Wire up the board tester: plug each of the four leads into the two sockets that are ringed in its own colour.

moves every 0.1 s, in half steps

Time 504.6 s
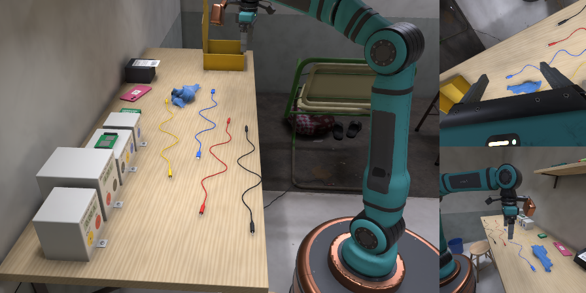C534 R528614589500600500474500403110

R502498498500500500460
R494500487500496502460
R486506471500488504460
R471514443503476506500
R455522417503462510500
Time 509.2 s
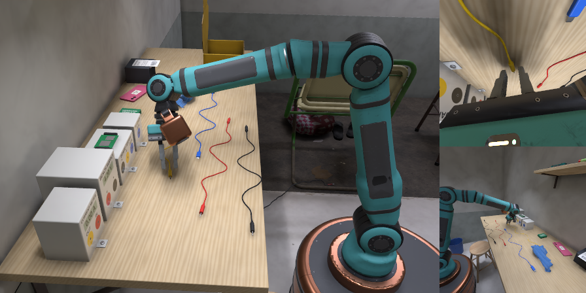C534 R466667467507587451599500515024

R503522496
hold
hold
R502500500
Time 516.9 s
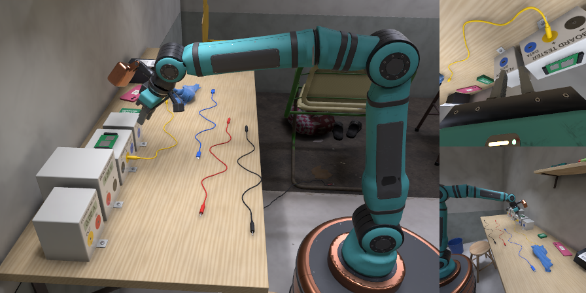C534 R444642499455587522455500411025

R517502669502548500500
R515500671502546500500
R515502671500546500500
R517502671502546500500
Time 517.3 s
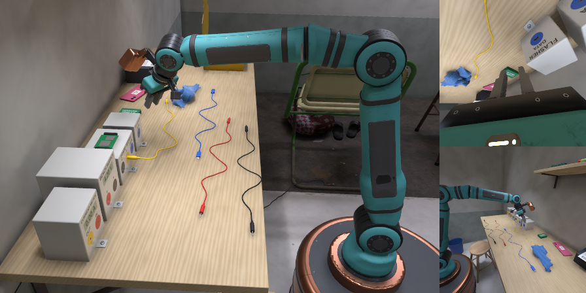C534 R446642525463587532434500425025

R517502669502548500500
R517502667502548500500
R517502667502548500500
R515506667502546500500
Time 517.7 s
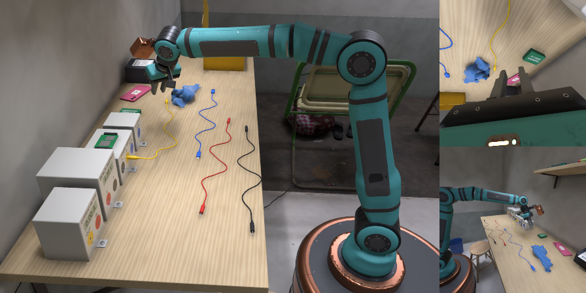C534 R448642552472587541417500444025

R516522663502546500500
R515542651502546500500
R511568618500546500500
R506584580502542500500
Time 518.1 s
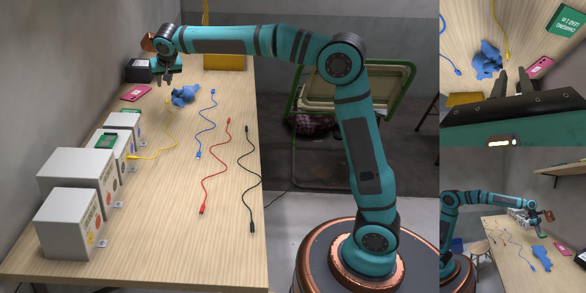C534 R450648576483587547406500467025

R503582542502536500500
R502566520502528500500
R503540508502518500500
R502520504500510500500
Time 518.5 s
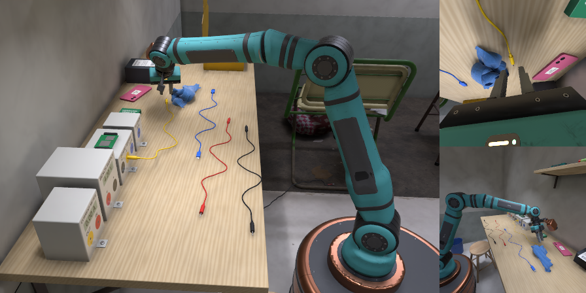C534 R450659582492587549401500484025

R502510500
hold
hold
hold
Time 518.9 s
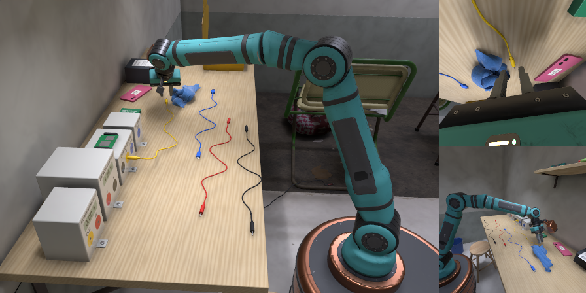C534 R450661582493587549401500486025

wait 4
R500496496
hold
hold
R500510504500500500492
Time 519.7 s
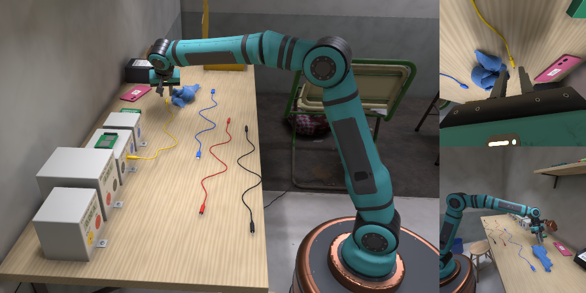C534 R450661582493587549401500486025

R499522512
R498534516
R498536516502500500500
R499532510
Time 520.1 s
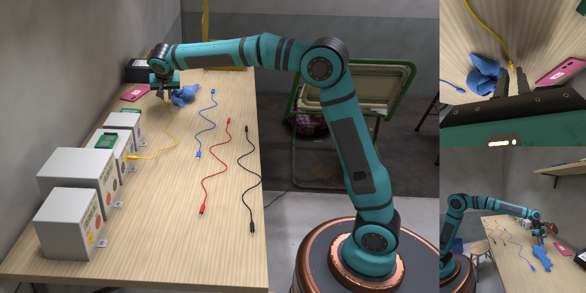C534 R449666584493587549401500486017

R501526506
R500520504
R500514502
R500508502
